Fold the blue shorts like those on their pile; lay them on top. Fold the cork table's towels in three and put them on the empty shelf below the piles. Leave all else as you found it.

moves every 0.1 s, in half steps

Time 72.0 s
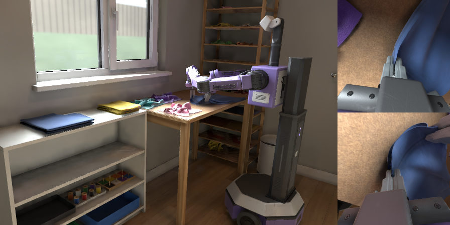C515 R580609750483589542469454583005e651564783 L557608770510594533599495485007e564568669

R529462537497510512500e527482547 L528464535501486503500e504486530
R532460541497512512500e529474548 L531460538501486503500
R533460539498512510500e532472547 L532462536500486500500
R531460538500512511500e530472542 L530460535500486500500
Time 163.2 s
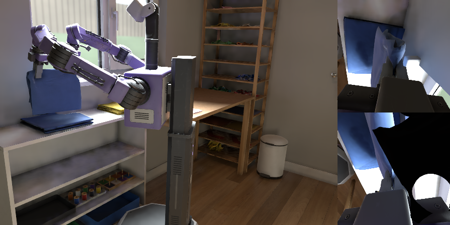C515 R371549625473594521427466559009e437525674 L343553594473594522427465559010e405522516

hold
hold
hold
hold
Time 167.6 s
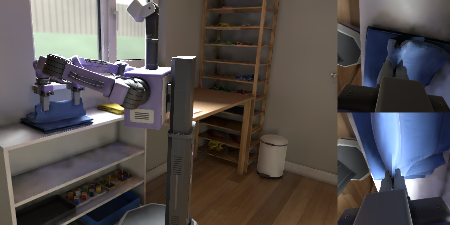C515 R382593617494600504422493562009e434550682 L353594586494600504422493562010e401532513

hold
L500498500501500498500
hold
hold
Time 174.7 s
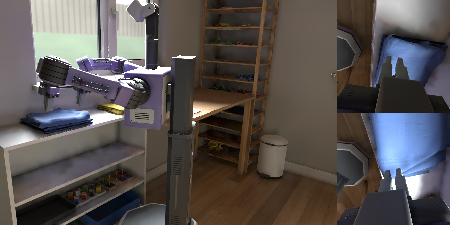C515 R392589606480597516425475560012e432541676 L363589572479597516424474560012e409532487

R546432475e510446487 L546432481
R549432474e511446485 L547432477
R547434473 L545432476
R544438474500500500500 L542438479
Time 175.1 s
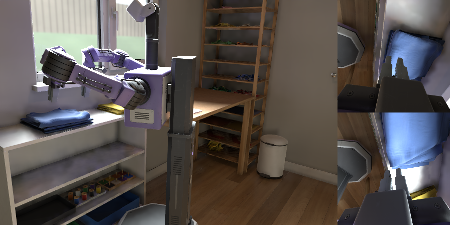C515 R400576601480597516425474560012e434531673 L372576568479596516425473560012e415527482

R530458483 L528460486
L514482493
R503498499
hold
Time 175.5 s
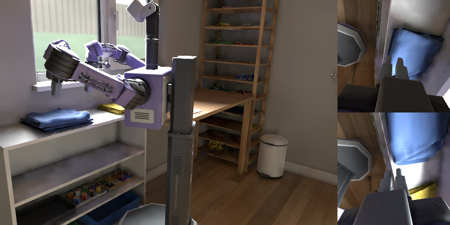C515 R404571599480597516425474560012e435526671 L375571567479596516425474560012e418524480

L499500502
B499500500
B492500500
B478500500
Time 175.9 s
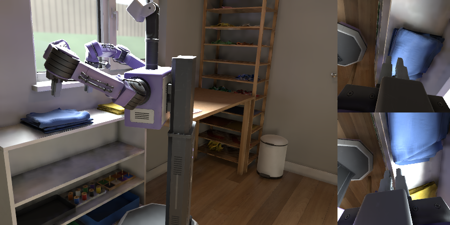C515 R405571599480597516425474560012e436525671 L376571567480597516424474560012e419524480

B463500500
B451500500
B443500500
B440500500
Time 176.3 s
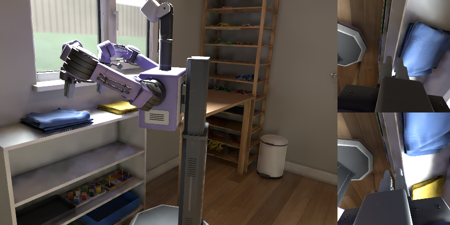C515 R424571595480597516425474560012e455525667 L395571563480597516424474560012e437524476

B443500500
B451500501
B463500501
B478500500
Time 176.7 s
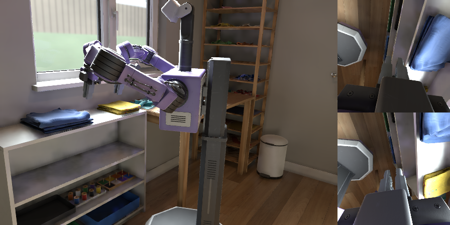C515 R445570590479597516425474560012e475525663 L416570558479596516425473560012e458524472

hold
hold
hold
hold
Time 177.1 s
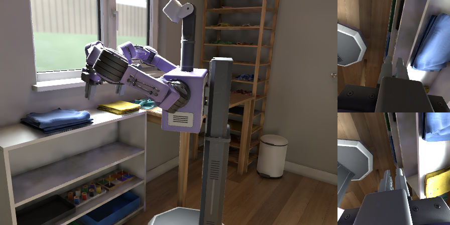C515 R446571590480597516425474560012e477526663 L417571558480597516424474560012e460524472

hold
hold
hold
hold
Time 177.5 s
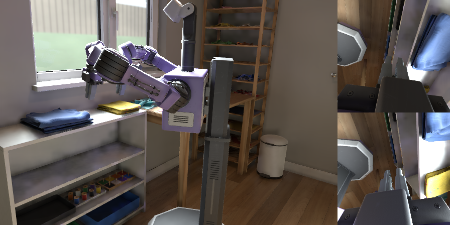C515 R446571590480597516425474560012e477525663 L417571558479597516424474560012e460524472

hold
hold
R502498510500498500538 L506494496497512501540
R501496522498496499500 L508488492493524501540
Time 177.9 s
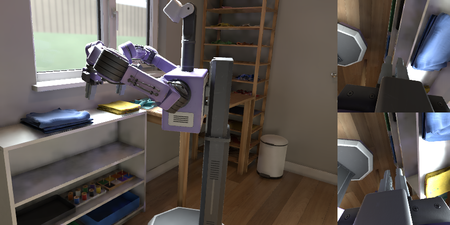C515 R446571591480597516424474560024e478526663 L418571558480597516426474562014e460524471

R502494529499494497500 L510484491490532502540
R503492532499494497500 L510482491490534502515
R504494530499494497500 L512484492491534500500
R504494530499494497500 L511484490493534501500
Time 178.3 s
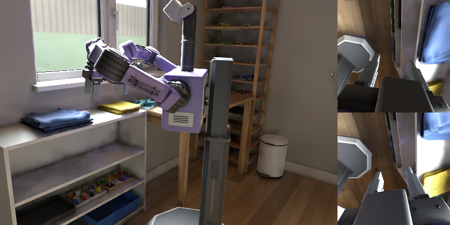C515 R447569596480597514422476557050e480527669 L420567556482597515441477577060e461524471

R502494529499494497500e512514527 L511484490491534500500e500506496
R502494529499494497500 L511484490490534502500e499506497
R502494529499494497500 L510484491490534502500e498504499
R504494530 L510484491490534502500
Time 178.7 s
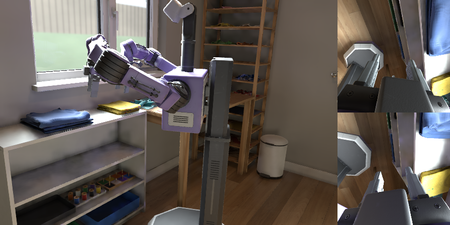C515 R447568602482597512419478554050e483529674 L422565554484598513460481590060e461525470

R504494530498494499500 L510484491491534500500
R505494528499494497500 L513484490491534500500
R502492529499494497500 L512484492493534501500
R502492529499494497500 L512484492492534503500
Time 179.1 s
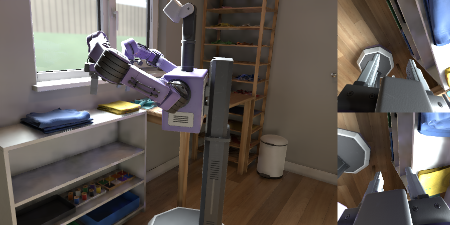C515 R448567607482598511417479552050e486530678 L424562553486598511481486597060e461524470

R502492529 L511484490490534502500
R504494530499494497500 L511484490490534502500e497502501
R504494530499494497500 L510484491490532502500
R502494529499494497500e515514520 L510484491491532500500
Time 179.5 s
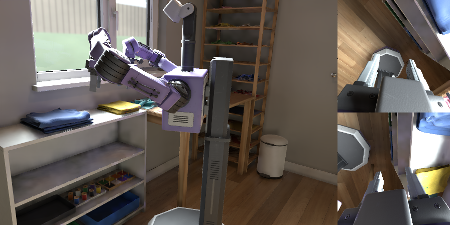C515 R448566613483598509415481549050e489532683 L426558551486599509503492600060e461524470

R502494529499494497500e515514520 L511484490491534500500
R502494529e516512518 L513482490491534500500
R504494530501494498500 L513484490490534502500
R503494528499494497500 L510486491492530503500
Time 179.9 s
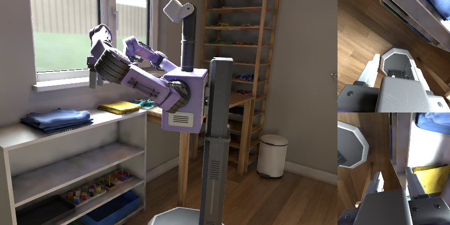C515 R449565618484598508413482546050e493534687 L428555549487599506525497597060e462524470

R503496519 L507490494495522502500
hold
hold
hold
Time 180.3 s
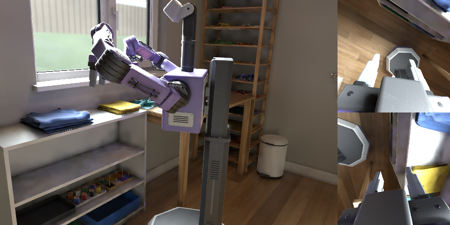C515 R449564621485599507412483544050e494535688 L429554548487599505534500594060e462524470

B499500502
B498500508
B495500517
B492500527
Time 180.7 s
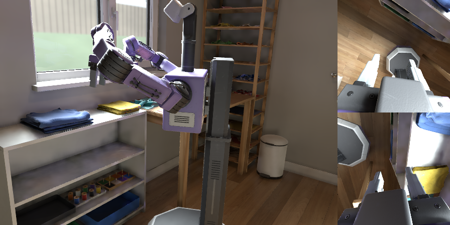C515 R449564619485599507411483542050e493535687 L430554546487599504532500595060e465524468

B489500537
R502498496 L503498497 B487499545
B484499553
B482499559
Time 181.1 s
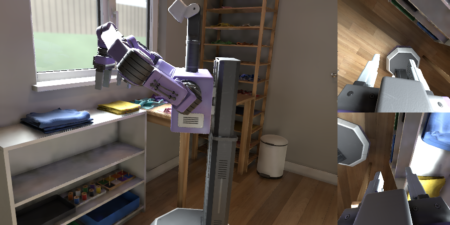C515 R448564606484599505406483531050e483535679 L439554531486599503520500598060e484524458

L501500498 B480499564
B479499570
L501500498 B478498576
L503500499500498500500 B476498580
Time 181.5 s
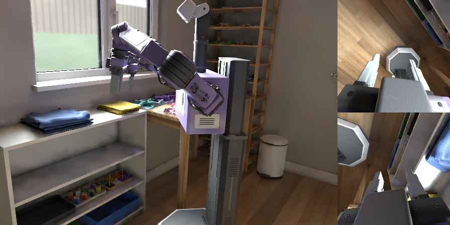C515 R452564585483599502402483511050e471534664 L458554510486599500499500600060e516524448

R501500498 B475498582
B475498582
B475498584
B475498583
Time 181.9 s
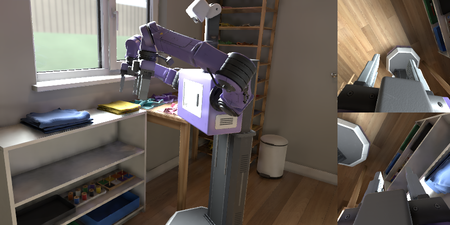C515 R461564562483599498402483487050e460534643 L485554491486599497474500597060e557524445

B475498582
L500498500 B476498579
B477498575
B479498571
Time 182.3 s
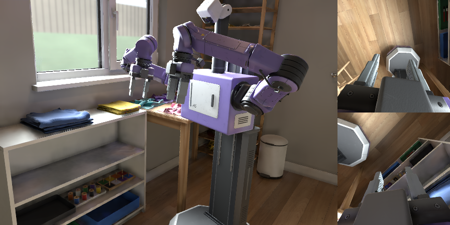C515 R475564543484599494408483464050e455534622 L515554479487599493452500588060e596524451

B480498566
B482499559
L499500502 B484499551
B487499545
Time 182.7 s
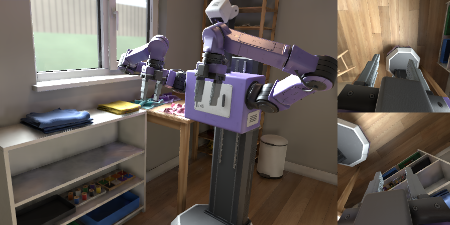C515 R489564531485599491416483449050e455534605 L540554476489599491437500578060e624524462

R497500501 B489499538
R497500501 B491499528
L497500501 B494499519
B497499510
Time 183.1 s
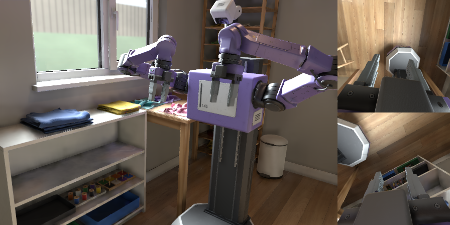C515 R496564526486599490421483441050e456534597 L552554476490599490431500572060e637524470

R497500501 L496500500500502500500 B496499503
B486499500
B472499500
B459500498
